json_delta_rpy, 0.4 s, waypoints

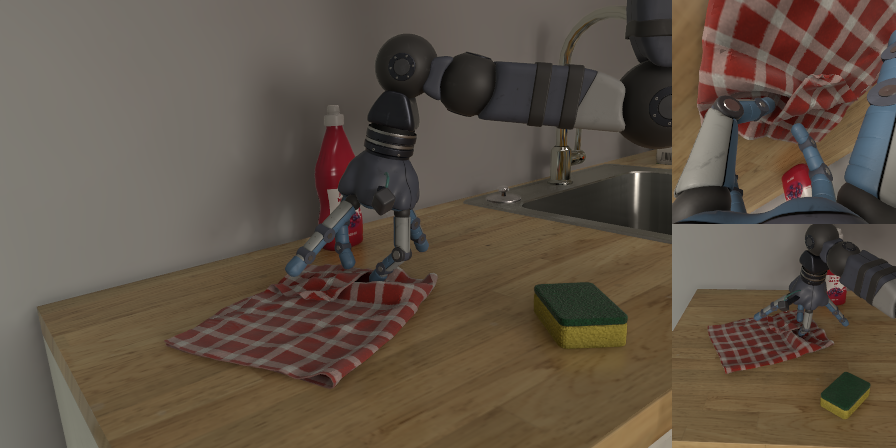R 203 -252 33, 16 -20 -97, 10 -97 22, 33, tips 0 -25 147, 115 0 129, 0 24 147, -115 0 129. Base. Camera 619 301 276, -55 -80 -26, -81 58 -7

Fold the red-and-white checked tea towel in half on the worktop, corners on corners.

{"arm": {"position": {"x": 0.7, "y": -3.0, "z": -4.2}, "rotation": {"roll": -0.2, "pitch": 0.2, "yaw": 0.2}, "index": {"index_x": 0.2, "index_y": 0.0, "index_z": 0.4}, "middle": {"middle_x": 0.0, "middle_y": 0.5, "middle_z": 0.2}, "ring": {"ring_x": -0.2, "ring_y": 0.0, "ring_z": 0.4}}, "base": {"forward": -0.1, "left": 0.1, "turn_left": 0.0}}
